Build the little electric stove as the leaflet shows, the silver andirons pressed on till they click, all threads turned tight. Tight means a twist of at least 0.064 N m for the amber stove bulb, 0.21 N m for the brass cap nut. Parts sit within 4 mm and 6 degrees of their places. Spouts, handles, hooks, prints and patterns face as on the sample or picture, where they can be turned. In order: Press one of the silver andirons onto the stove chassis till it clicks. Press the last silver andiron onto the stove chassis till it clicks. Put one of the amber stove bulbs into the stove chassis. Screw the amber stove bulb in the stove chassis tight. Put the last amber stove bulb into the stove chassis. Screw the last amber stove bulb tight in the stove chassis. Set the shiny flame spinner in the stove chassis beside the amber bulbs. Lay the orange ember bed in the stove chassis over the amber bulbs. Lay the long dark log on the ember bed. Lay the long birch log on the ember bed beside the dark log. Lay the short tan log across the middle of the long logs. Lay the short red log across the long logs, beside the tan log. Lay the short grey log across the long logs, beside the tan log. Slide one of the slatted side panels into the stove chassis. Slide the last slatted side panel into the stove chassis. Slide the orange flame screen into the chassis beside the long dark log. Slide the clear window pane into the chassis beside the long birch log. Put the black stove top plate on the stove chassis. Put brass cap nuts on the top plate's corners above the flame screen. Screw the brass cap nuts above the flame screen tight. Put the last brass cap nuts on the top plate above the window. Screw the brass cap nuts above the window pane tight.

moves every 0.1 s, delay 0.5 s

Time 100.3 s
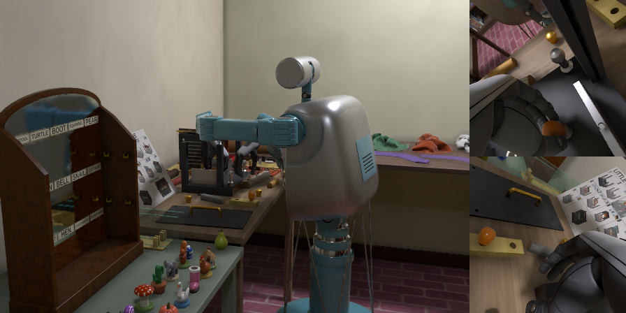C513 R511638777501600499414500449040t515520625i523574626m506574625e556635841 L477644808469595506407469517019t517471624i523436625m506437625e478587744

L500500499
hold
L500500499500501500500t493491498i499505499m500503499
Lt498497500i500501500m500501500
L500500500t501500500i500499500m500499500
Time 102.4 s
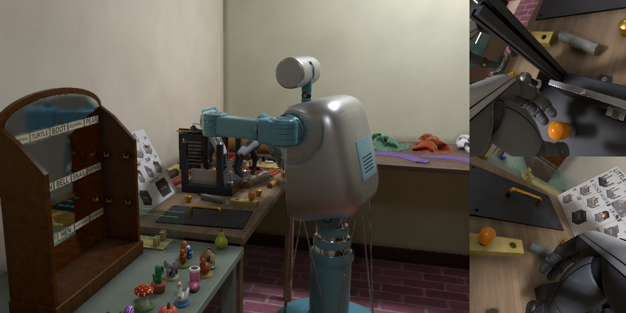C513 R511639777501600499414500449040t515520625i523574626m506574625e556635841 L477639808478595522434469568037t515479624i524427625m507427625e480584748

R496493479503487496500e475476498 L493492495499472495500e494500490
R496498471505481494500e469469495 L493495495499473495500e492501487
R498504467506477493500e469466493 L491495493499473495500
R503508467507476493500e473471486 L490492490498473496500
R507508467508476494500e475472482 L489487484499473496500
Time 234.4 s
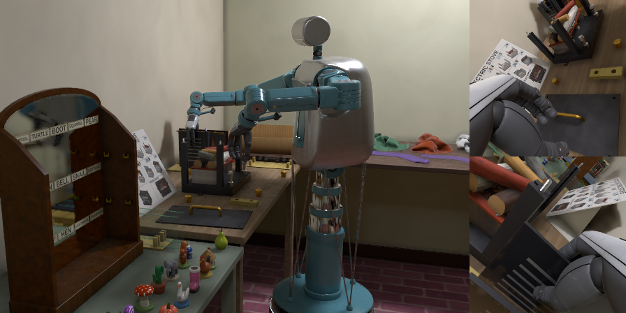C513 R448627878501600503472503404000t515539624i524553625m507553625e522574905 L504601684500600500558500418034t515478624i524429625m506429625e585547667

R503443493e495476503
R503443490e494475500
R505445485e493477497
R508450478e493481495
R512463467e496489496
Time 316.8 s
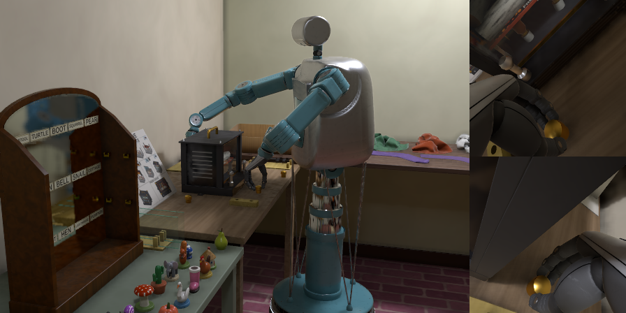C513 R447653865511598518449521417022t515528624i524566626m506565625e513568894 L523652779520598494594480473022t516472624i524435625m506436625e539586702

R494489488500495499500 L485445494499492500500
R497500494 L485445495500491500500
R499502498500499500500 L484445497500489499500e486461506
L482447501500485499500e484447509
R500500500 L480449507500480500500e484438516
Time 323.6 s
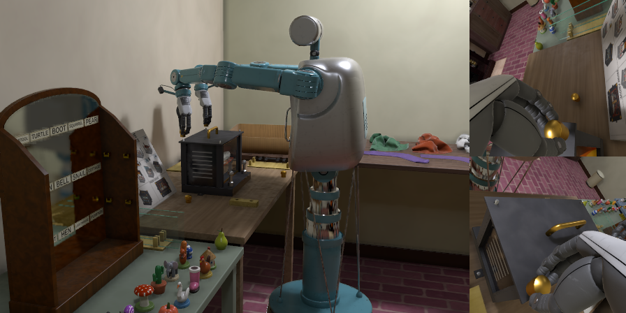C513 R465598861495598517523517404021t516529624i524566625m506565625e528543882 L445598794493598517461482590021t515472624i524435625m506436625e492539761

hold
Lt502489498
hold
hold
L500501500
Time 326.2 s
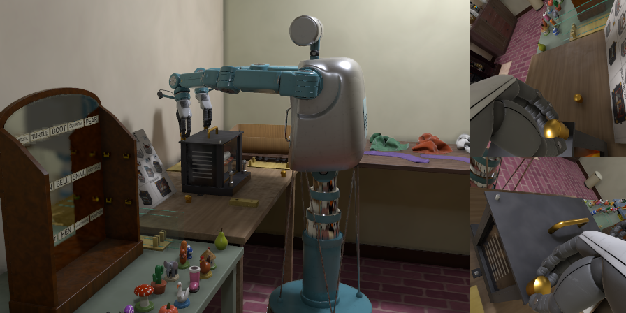C513 R465601861494599515522516404021t515528624i524565625m506564625e528545883 L446602794496599513460487591021t515472624i524435625m506437625e494544768

R499501500500522500500i498492498m500496499 L499501500500522500500t501487497
R499501501500537500500 L498500500501537500500i499505499m500506498
R498501501501548500500e522489533 L498500499501549500500t500487497e487481461
R498501502500555499500t502513497 L497501499501555500500
R498501502500556499500e520479522 L497501500502555500500
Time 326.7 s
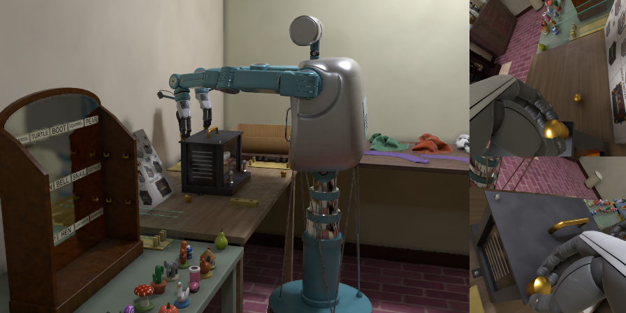C513 R465601861494599516521516404021t515528624i524565625m506564625e528545883 L446602794496599513461487591021t515472624i524435625m506437625e494544768

R499501502500554500500 L497501500502553499500
R499501502500552500500 L497501500501552499500
R499501502499552500500e503472497 L497500501501551499500
R499501502499552499500 L498500501501551499500
R500501502500553499500 L498500502501552499500
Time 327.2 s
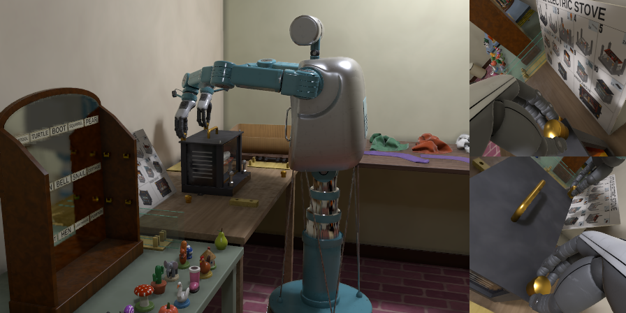C513 R465601861508598516449518416021t515528624i524565625m506564625e537541896 L446602793507599512536486592021t515472625i523436625m506437625e489538752

R500501502500555499500 L498500502501554499500e502501467
R500501502499556499500e488492481 L498500502501555498500
R501501502499557499500 L499500502500555498500
R501501502499556500500 L499500503500554498500
R501501502500553500500 L500500502500553499500
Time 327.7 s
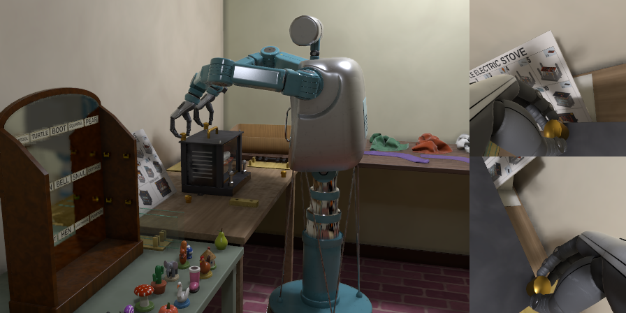C513 R465601862518598503402518491021t515528624i524565625m506564625e541528898 L445602793516599502595484525021t515473625i523436625m506438625e487534733

R501501501499552500500e484504473 L500500502500552499500e499514500
R501501500499553500500 L500500502499552499500t499486496m500504499
R502501500499554500500 L501500502498554499500
R502501500499555500500e487529485 L501500501498555499500
R501501500499551500500 L501500501499551499500
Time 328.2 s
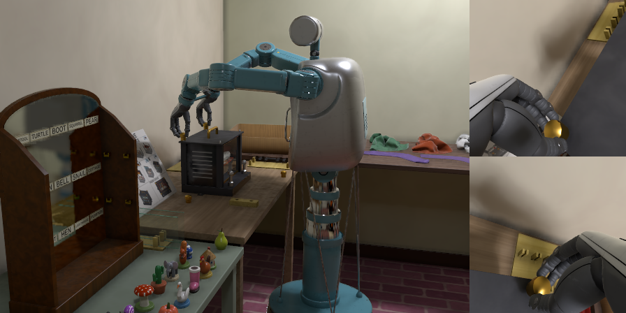C513 R465601862512598485439519577021t515528625i523564625m506563625e534524888 L445602794513598487574481435021t516473625i523436625m506438625e488538720

R501501500499540500500 L501500501499541500500
R500501500500522500500t502509498i500496499m500498499 L501500501499524500500t498492498i500503499m500503499
R499501501500499500500t501502500i500499500m500499500 L500499500498500500500t500499500i500501500m500501500
R498501501500478500500t500499500i500501500m500501500 L500499500498478499500t500501500i500499500m500499500e501493486
R497500501499460500500t500499500i500502500m500502500e510487519 L499499500499460500500t500501500i500498500m500498500
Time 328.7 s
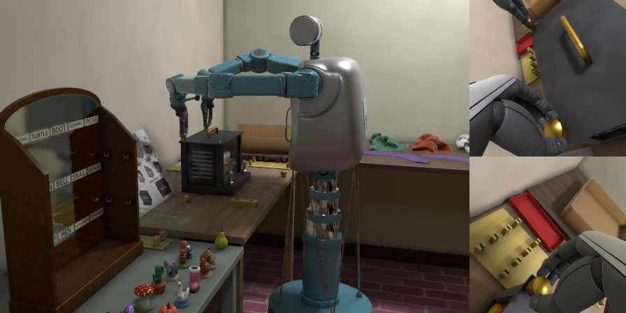C513 R466601862494598480527521594021t514528625i523564625m506564625e527530876 L445602794498598480491480402021t516472625i524435625m506438625e487546725

R497500500499449500500t500499500i500503500m500503500 L498500500500449500500t501502500i500498500m500498500
R498500500500446500500t500498500i500503500m500503500 L498500499500446500500t501502500i500497500m500497500
R499500500500446500500t500496499i500505500m500505500e516490527 L499500500500446499500t500505499i500495500m500494500e503481488
R498500500500446500500 L499500500501447500500t499503499i500497500m500494500
R498499499499446500500t501498499 L499500499501446500500
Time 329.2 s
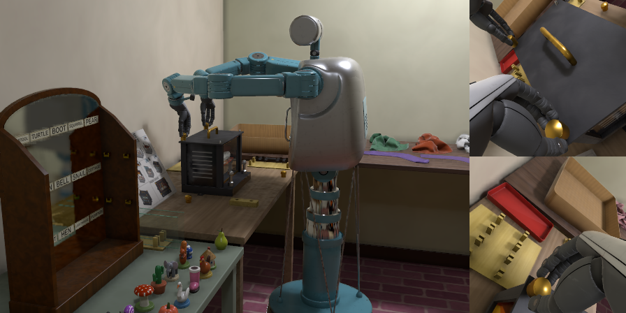C513 R466602862493598481534520592024t514525625i524565625m506564625e525534874 L445601794496598479483479404024t516474625i524434625m506436625e486546730

R499500498499446500500t501500500e517502526 L499500498500445500500t499500500
R499500498500445500500 L499500499500444500500
R500500499500445500500e514506520 L499500499500444500500e499490523
R500500499500445500500 L499500498501444500500
R500500498499445500500 L500499498500444500500
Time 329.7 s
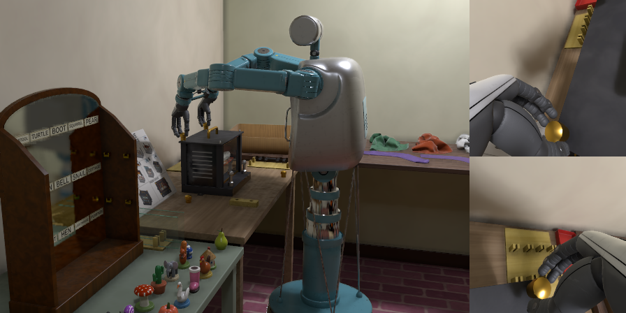C513 R465601862512598484443520580034t514522624i524571625m506570625e532529887 L445601794514598485569479430034t516478624i524429625m506430625e488538721

R500501498500446500500 L501500499500445500500e500500531
R500500499500446500500 L501501499500446500500
R501500499500446500500 L501500499500447500500
R501501499500445500500e488517489 L502500499500446500500e504508532
R501501499500444500500 L502500499500445500500
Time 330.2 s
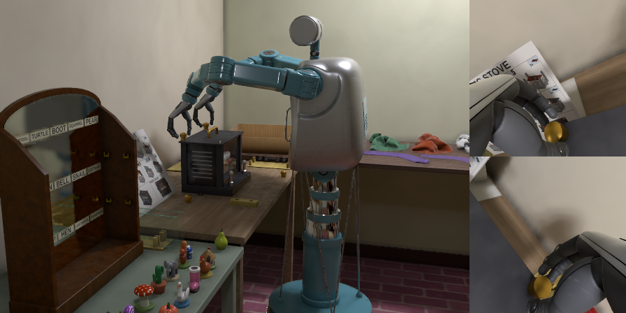C513 R465601861521598501402521497034t515522624i524571625m506571625e540532898 L445601794521598504596479520034t515478624i524429625m506429625e487533729

R502500499500444501500 L502501499499445500500
R502500499500445501500t500502500i500498500m500499500 L502501500499446500500t500497500i500502500m500502500
R502500500500454500500t500505500i500495500m500496500 L503500501500455500500t500495500i500504500m500505500
R501500499500467500500 L502500500500468500500t500495500i500504500
R501500500501482500500t500504500i500495500m500496500 L500500499500483500500t500495500i500505500m500505500
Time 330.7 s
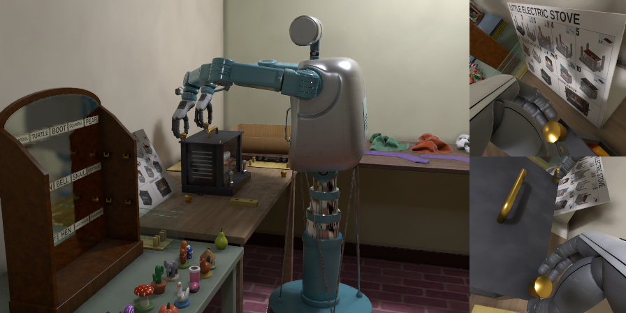C513 R465601861512598517447521418034t515522624i524571625m506571625e538542898 L445601794508598520537479590034t515478624i524429625m506429625e488535745

R500500500t500504500i500495500m500496500 Lt500496500i500505500m500501500
Rt500499500i500495500m500496500 L500500500500499501500t500501500i500502500m500499500
Rt500502500i500499500m500500499 Lt500496499m500503499
Rt500508498i499498499m500499499 Lt501491498i499503499m500505498
Rt501513496i499496498m500497498 Lt501494499i499502499m500503499
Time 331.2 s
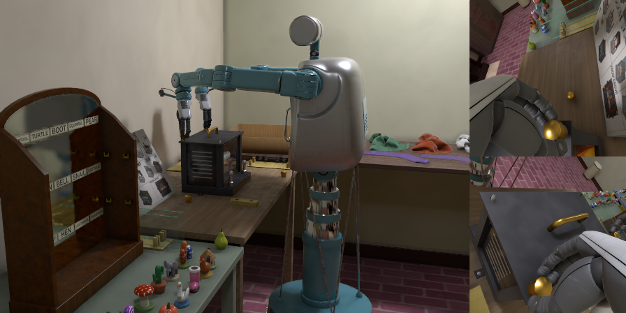C513 R465601861496598519520520404026t515526624i524567625m506567625e529547884 L445601794493598520463479591026t515474624i524433625m506433625e490542757

Rt501513497i499494498m500495499 Lt501494498i499503499m500503499
R500500500500501500500i499493498m500494499 L499500500500501500500t501492498i499504499m500504499
R500500500500509500500e504496507 L499500500500509500500e499494498
R499500500500520500500 L499500500500520500500m500505499
R498500501500535500500 L498500500500535500500t500492498i499505499
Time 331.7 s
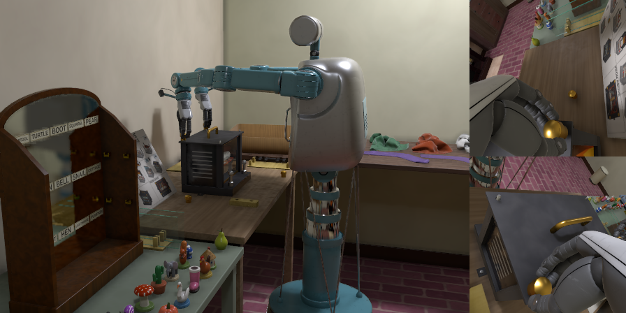C513 R466601861495598520523521405023t515528624i524565626m506566624e528547883 L446601794492598519461479590023t515472624i524435625m506434625e490542758

R498500501500548500500e520493532 L497500500500548500500t500491498m500505498
R498500501500554501500 L497500500500554500500
R498500502500556501500 L497500501500555500500t501489497i500505498m500506498e496487469
R498500502500555500500 L497500501500555500500t501488497i500506498
R498500502500554500500 L498500501500554500500e498489470
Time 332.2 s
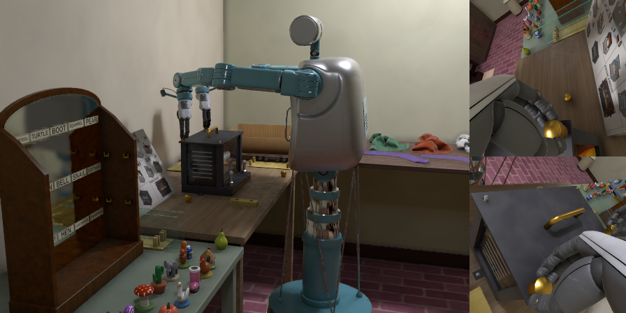C513 R465601861500598521504521402022t515528624i524564625m507565625e529546885 L445601794496598520479479596022t516472624i524434625m506434625e490540756

R498501503500554500500 L498500502501553500500t501487497i499505499
R499500503500554500500e502477497 L498500502501553500500
R499500503500555500500 L498500502500554500500
R500501503500556500500e492483486 L499500502500555500500
R500501503500556500500 L499500502500555499500
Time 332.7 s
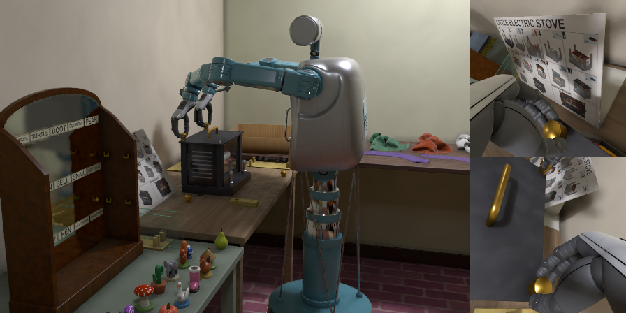C513 R465601861517598513422521441022t515528624i524564625m507565625e539540899 L445602794514598515567480571022t515472624i524436625m506435625e487534742

R501500503500556500500e486490478 L499500502501556499500e501509479
R501500502500556500500 L500500502501555500500
R501500502500555500500 L500500502500554500500
R502500502500554500500e484502474 L500500502500553500500
R502500501500553500500 L500500502500553499500
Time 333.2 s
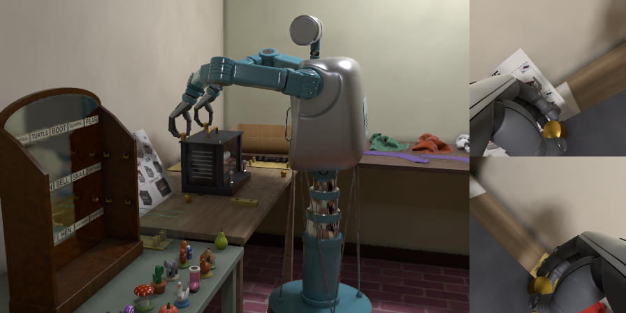C513 R465601861520598493407521531022t516528624i524564625m507565625e539530897 L445601794520598496597479485022t515472624i524436625m506435625e487533727

R502501501500554500500 L501500501500554499500
R502501501500555500500 L501500501500555499500
R502500500500549500500t500513496e488511476 L501500501500549499500t497487496e498509528
R501500500500537500500 L501500501500538499500
Rt500507498i499497499m500498499 L500500501500518499500t498494498i500503499m500502499
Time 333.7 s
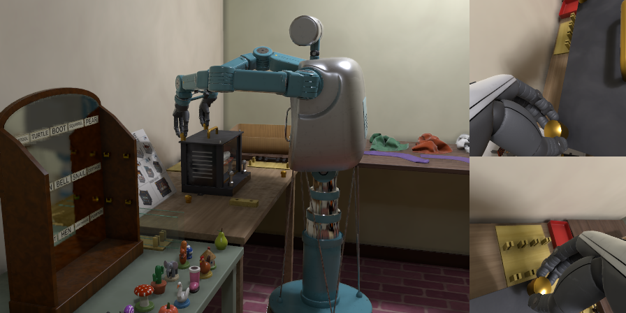C513 R465601862505598480474521594022t516528625i524564625m507564625e531528884 L445601794508598481542479412022t517472624i524436625m506436625e488540721

R500500500500495500500t501500500i500501500m500499500 L499500501500495499500t500501500i500501500m500501500
R499500501500474500500t501499500m500501500 L499500501500474499500i500499500m500499500
R498500501500457500500t500499500i500502500m500502500 L498500501500457500500t500501500i499498500m500498500e502489475
R498500500500448500500t499498500i500502500m500503500 L498500500500447500500t501501500i500498500m500497500
R499500500500446500500t499498500i500503500m500503500e515487526 L499500500500445500500t501502500i500497500m500497500
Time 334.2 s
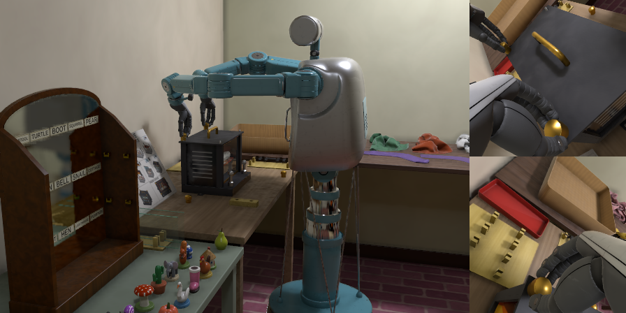C513 R465601862489598482551521583022t515528624i524564625m507564625e525534872 L445601794492598481464479409021t517472624i524435625m506436625e486546731

R499500500500446500500t499496500i500505500m500504500 L499500500501446499500t500504500i500496500m500495500
R498500499500446500500t500497500m500504500 L499500500501447499500t499503500
R498500498499446500500t500499500e516498526 L499500499501446500500t498502500
R498500498499446500500 L499500499500445500500e500485512
R499500499500445500500 L499500499500444500500
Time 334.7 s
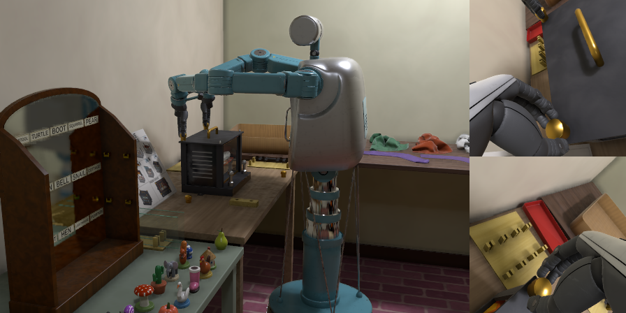C513 R465602862502598480493521598027t516525625i524566625m507567625e528530879 L445601794504598479524479405027t517475625i524432625m506433625e487543724

R500500499500444500500 L499499499500443500500e499490525
R500501499500445500500 L500501498500443500500
R499500498500446500500 L500500498500445500500e500496529
R500499498500446500500 L500500498500446500500
R501500499500446500500 L501499498500446501500
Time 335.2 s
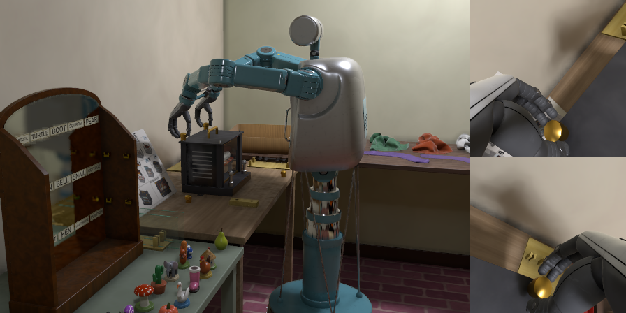C513 R465601861518598490415521549034t515522625i524571625m507571625e536528892 L445602794520598492591479465034t516478625i524429625m506429625e488535723

R501501499500446500500 L502501499500447500500
R501501499500445500500e487518487 L502501499500446500500e502509532
R502500499500444500500 L502500499500445500500
R502500499500443500500 L502500500500444500500
R502500499500446500500t500505500i500498500m500497500 L502500500500447500500t500496500i500503500m500503500
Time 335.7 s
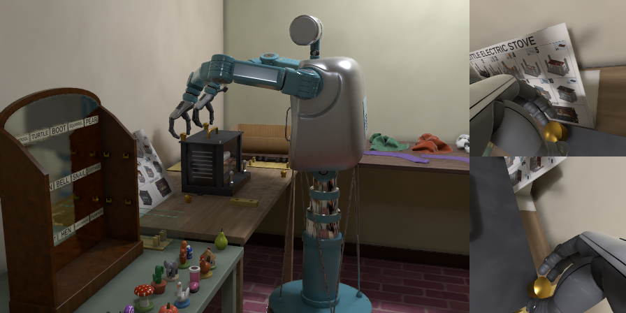C513 R465601861519598509412521457034t515522625i524571625m507571625e540535900 L445601794517598512579479558034t516478625i524429625m506429625e487532736

R501501499500457500500t500506500i500496500m500495500 L502501500499458500500t500494500i500505500m500505500
R501500500500470501500t500506500 L501500500499471500500i500505500
R501500501501485501500t500505500i500496500m500495500 L501500500500485500500t499495500i500505500m500505500
R500500500501495500500t499500500i500496500m500495500 Lt499498500i500505500m500501500
R500500500i500496500m499500500 Lt500498499i500501499
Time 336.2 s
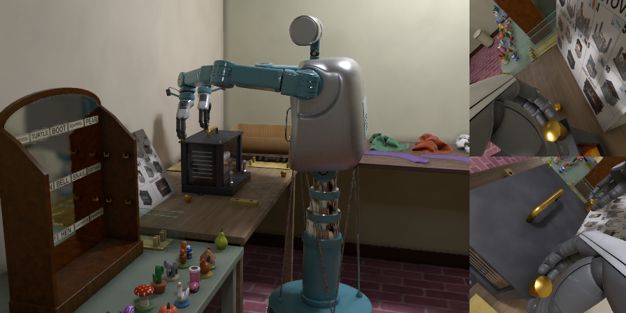C513 R465601861503598520487520403034t515522625i524571625m507571625e533545892 L445602794499598521495479598034t516478625i524429625m506429625e489538752

Rt500505499i499500500m500499499 Lt501492498i499502499m500503499
Rt501512497i499499499m500497498 Lt501488497i499504499m500505498
Rt501514496i499497499m500495498 Lt501491497i499504499m500504498
R500500500500502500500t501510498e501496502 L500500500500503500500t501491498i499505499m500505499
R500500499500511500500 L499500500500511501500e498493496
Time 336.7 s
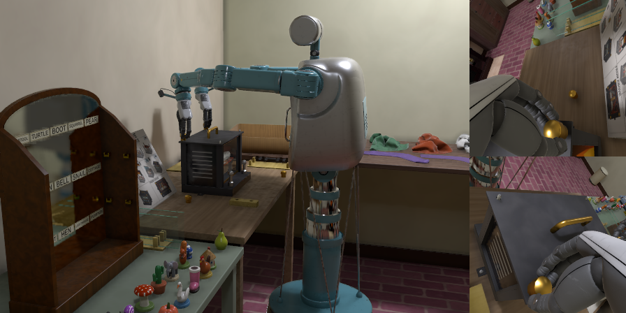C513 R465601861495598520523520405024t515526625i524565625m507566626e528547883 L446602793492598519461479590024t515473625i524435626m506433626e490542758

R499500499500523500500 L499499500500522501500m500504499
R498500500500538500500 L498500500500538500500t500491498
R497500501500549500500 L497500500500550500500
R498500501500555501500e522487530 L497500500500555500500e494485471
R498500501500556501500t501511497i499495499 L497500500500555500500
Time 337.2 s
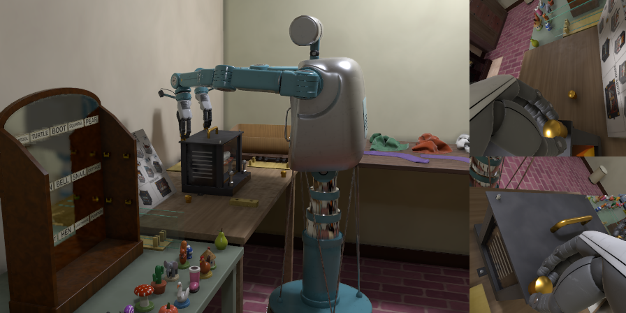C513 R466602861496598520520520404022t515529624i523566625m506566625e528546883 L445602794493598519464479591022t516471624i524435625m506434625e490542758

R498500502500555500500t501513496m500494498 L497500501500554500500t500489497i500505499m500505498e498487468
R498500502499554500500i499494498 L497500501501553500500t501487496i499506498m500506497
R498500502499554500500e505476501 L498500501501553500500m500506498
R499500502500554500500 L498500502500553500500
R499500502500555500500 L498499502500554500500e501499470
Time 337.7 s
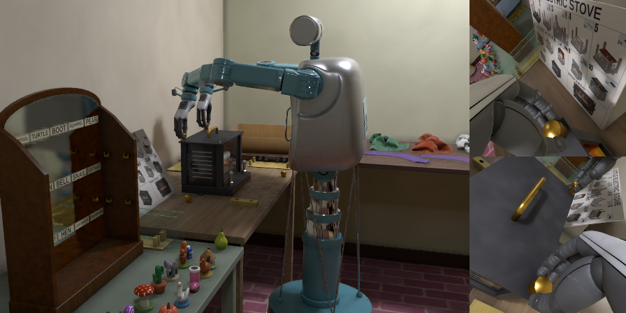C513 R465602861511598518447521418022t516529625i524566625m506566625e536543895 L445602794508598519538480590022t516471624i524435625m506434625e488536748

R499500503500556500500 L498499502500555499500
R500500503500557500500 L499500502500556499500
R500500503500557500500t500512497i499495499m499495499e485492477 L499500502501556500500e501510479
R500500502500556500500t500513497 L499499502501554500500
R501500502500555500500t500514496 L500499502501553499500
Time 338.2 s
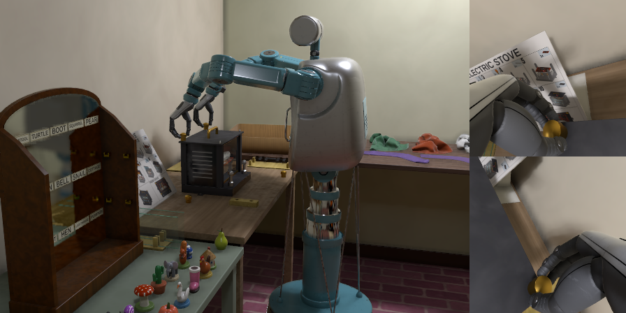C513 R465602861521598501402521496022t516529624i524566625m507566625e540532899 L445602794520598504596480520021t516472624i523435625m506435625e487532732

R501500502500554500500t501514496m500495498e485503474 L500500502500553499500
R502500502500554500500 L500500502500553499500
R502500501500554500500e486515477 L500500501500554499500t498487496i500505499
R502500501500555500500 L501500501501555499500
R502500501499547499500 L501500501501547499500
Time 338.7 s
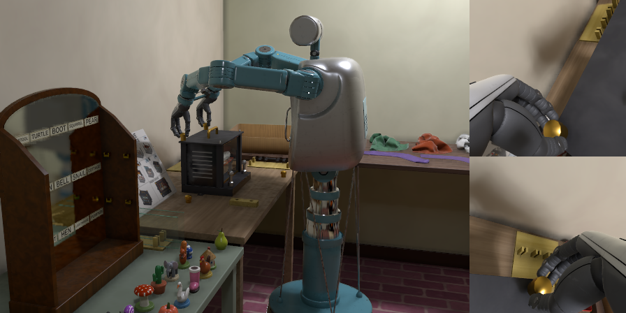C513 R465602861512598483444521580022t515528625i523565625m506565625e534527889 L445602794514598485569479431022t517472624i523435625m506435625e488536721

R502500500499535499500t501513497i500496499m500496499 L501500501500535499500t498488497m500504499
R501500501499514500500t501506499i500498500m500498500 L500499501500513500500t499495499i499502499m500502499
R500500501500492500500t500499500i500501500m500501500 L499499501500491500500t500501500i499500500m500500499e499496496
R499500501500470500500 L498500501500469499500t500501500i500499500m500499500
R498501501499454500500t500499500i500502500m500502500e511486522 L498500501500453499500t500502500i500498500m500498500
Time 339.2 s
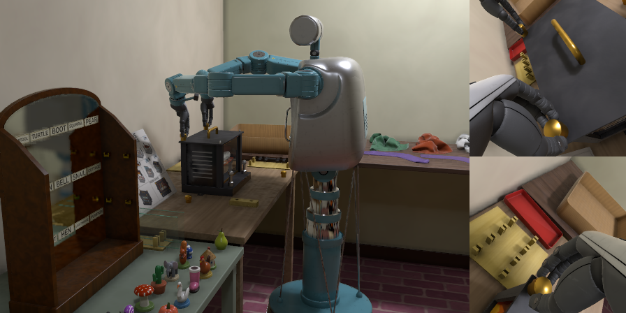C513 R465602862492598481533520592022t515528625i523565625m506565625e526532876 L445602794496598480483479404021t517471624i524435625m506435625e487545727

R498500500499446500500t500499500i500503500m500503500 L498500501500446499500t500502500i500498500m500497501
R499500499499445500500t500497500i500505500m500504500 L499499500500446500500t500503500i500496500m500496500e503481483
R499500499499446500500t499496499m500504500 L499500500500447500500t501503500i500497500
R498501499500447500500t500497499e516494525 L499500500501446500500t500502500m500497500
R498500498500446500500t500499499 L499500499501445500500t499501500
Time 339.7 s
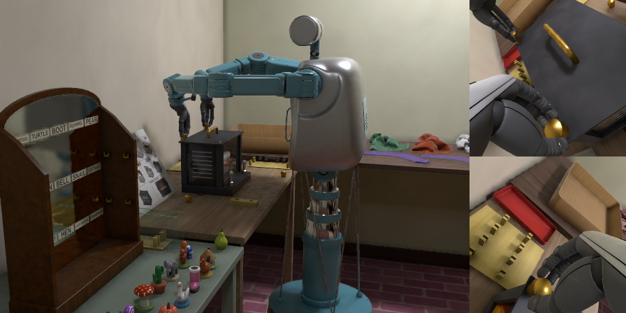C513 R465602862494598481527520594025t515525625i524565625m506566625e525534875 L445602794497598479490479403025t517474624i524433625m507434625e486545728

R499500498500445500500i500501500 L499500498501445500500e501482512
R500500499499445500500 L499500498500444500500
R500500499499444500500 L499500499500443500500t499500500
R500500498500445500500e510513515 L500500499500444500500i500499500
R499500498500446500500 L500500498500445500500
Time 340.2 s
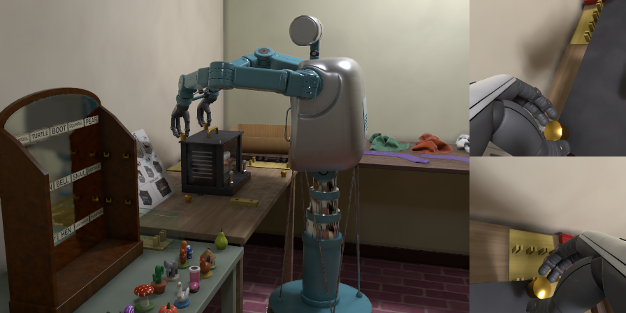C513 R465602862513598484438520576034t515522624i524571625m506571625e533529888 L445602794515598486574479436033t517477624i524429625m507430625e488537721

R500500499500446500500 L501500498500446500500e501499532
R501501499500446500500 L501501499500446500500
R501500499500446500500 L501500499500446501500
R501501499500445500500 L502500499500446500500
R502501499500444500500e482512478 L502500499500445500500
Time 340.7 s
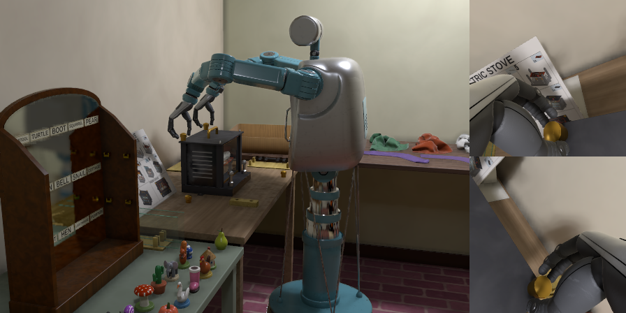C513 R465602861521598502403521490034t515522624i524571625m506571625e540533899 L445602794520598505594479527033t516477624i524429625m507429625e488531731

R502500499501443501500 L502500500500444500500
R502499499500448501500t500504500i500496500m500496500 L502500500500449500500t500495500i500504500m500504500
R502500499500459500500m500495500 L502500500500461500500i500505500m500505500
R501500500501473500500i500496500m500495500 L501500500499474500500t499495500m500505500
R500501500501487500500t500503500i500496500m500495500 L500500500499488500500t499496500i500505500m500505500
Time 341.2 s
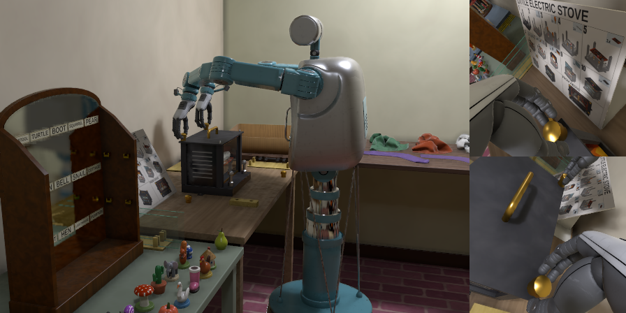C513 R465602861511598518453521414034t515522624i524571625m506571625e537544897 L445602794507598520530479593034t516477624i524428625m507429625e488534746

Rt500503500i500496500m500495500 Lt500501500i500505500m499500500
Ri500496500m500501500 L500500500500500501500t500501500i500505500m500499500
R500500501t499500500i500501500m500499499 Lt501495499i499501500m500503499
Rt500505499i500499499m500496498 Lt501489498i499502499m500506499
Rt501509498i499497499m500494498 Lt501492498i499501499m500504499
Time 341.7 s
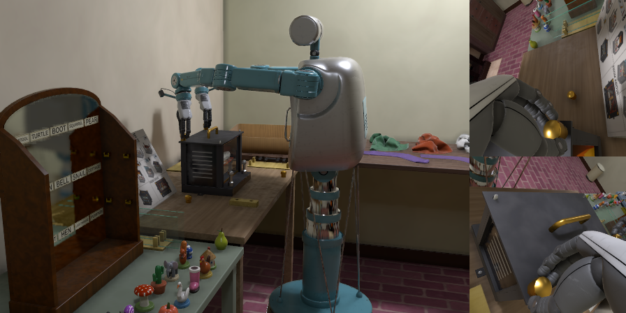C513 R466602861496598520522520405026t515526624i524567625m506566625e528547884 L445602794492598519462480590025t515473625i524433625m507433626e490541758

Rt501508498i499496499 Lt500492498i499503499m500504499
R500500501500504500500t501508498i499495499 L500501500500504500500t501491498i499504499m500505498e499496501
R499500501500513500500 L499501500500513500500
R499500501500526500500m500494498e511496520 L499500500500526500500
R498500501500541500500t501509498m500493498 L498500500501540500500t500490498
R498500501500551500500t501511498i499494499 L497500500500551500500
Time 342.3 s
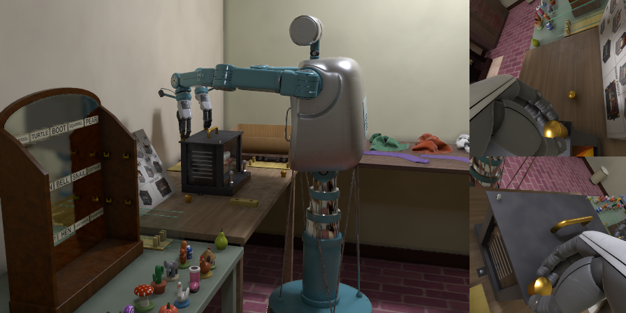C513 R465602861495598520523521405023t515527624i524565625m506565625e528547882 L445602793491598519461479590022t515472624i524435625m506434626e490541759

R498500502500556501500e522487530 L497500501500555500500e495485471
R498500502500556501500m500492497 L497500501500555500500t499490497i500504499m500505498
R498500502500555500500 L498500501500554500500t500488497i500505499m500506498
R499501502500554500500e509478507 L498500501500554500500e498491469
R499500503500554500500 L498500501500553499500t500487496
